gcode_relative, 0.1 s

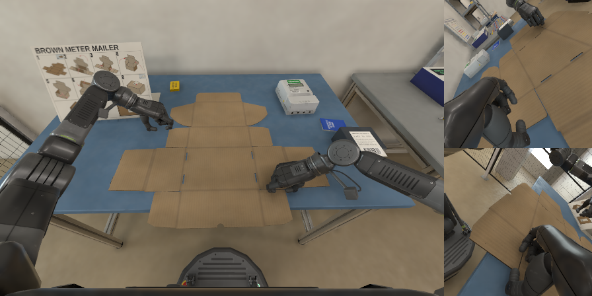R 327 -192 859, -1 14 -99, -9 99 14, 19, tips 17 23 106, 17 70 108, 6 44 74, -10 40 66, -21 39 60. L 545 228 928, 0 -14 -99, 0 99 -14, 18, tips 17 -24 107, 17 -70 108, 6 -44 74, -10 -40 66, -21 -39 60. Base. Head 0 50. Camera 81 -1 1401, 62 0 -78, 0 -100 0

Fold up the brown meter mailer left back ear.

T1 G91 G1 X0.0 Y0.4 Z0.9 A0.0 B0.0 C0.0 S17.3
T1 M100 (thumb) -0.3 1.5 0.2
T2 G91 G1 X0.0 Y0.0 Z0.0 A0.0 B0.0 C0.0 S17.7
